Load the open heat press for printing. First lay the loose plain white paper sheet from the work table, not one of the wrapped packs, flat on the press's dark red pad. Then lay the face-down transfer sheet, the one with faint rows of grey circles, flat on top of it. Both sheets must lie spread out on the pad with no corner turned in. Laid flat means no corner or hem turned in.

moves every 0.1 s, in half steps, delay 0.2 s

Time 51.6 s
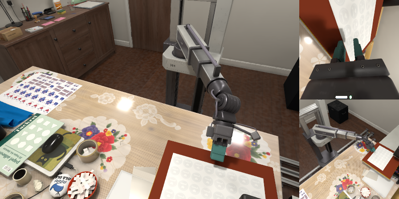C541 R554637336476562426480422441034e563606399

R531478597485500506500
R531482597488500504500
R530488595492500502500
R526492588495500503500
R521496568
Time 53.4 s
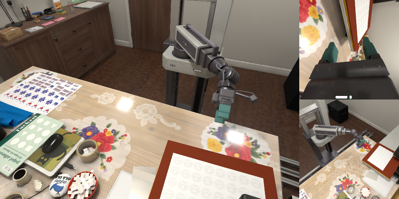C541 R565631370473550418485414452069e572606434

done
